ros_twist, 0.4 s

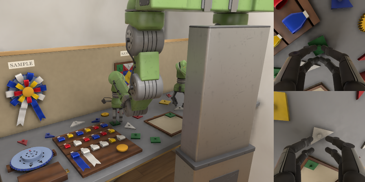R 509 -289 907, 0 0 -100, -70 -72 0, 32, tips 18 -24 146, 18 24 146, -18 24 147, -18 -23 146. L 487 162 883, 0 0 -100, 93 -37 0, 8, tips 18 11 146, 18 -14 146, -18 -6 146, -18 5 146. Base. Camera -634 553 1452, 86 -40 -31, -41 -91 0

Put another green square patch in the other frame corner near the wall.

right_twist: {linear: {x: 0.000, y: 0.000, z: 0.000}, angular: {x: 0.00, y: 0.00, z: 0.00}}
right_gripper: {position: 0.032}
right_thumb: {thumb_x: 0.000, thumb_y: 0.000, thumb_z: 0.000}
right_index: {index_x: 0.000, index_y: 0.000, index_z: 0.000}
right_middle: {middle_x: 0.000, middle_y: 0.000, middle_z: 0.000}
right_ring: {ring_x: 0.000, ring_y: 0.000, ring_z: 0.000}
left_twist: {linear: {x: -0.008, y: -0.028, z: 0.059}, angular: {x: 0.00, y: 0.00, z: 0.02}}
left_gripper: {position: 0.000}
left_thumb: {thumb_x: 0.000, thumb_y: -0.003, thumb_z: 0.000}
left_index: {index_x: 0.000, index_y: 0.004, index_z: -0.001}
left_middle: {middle_x: 0.000, middle_y: 0.000, middle_z: 0.000}
left_ring: {ring_x: 0.000, ring_y: 0.000, ring_z: 0.000}
cmd_vel: {linear: {x: 0.000, y: 0.000}, angular: {z: 0.000}}
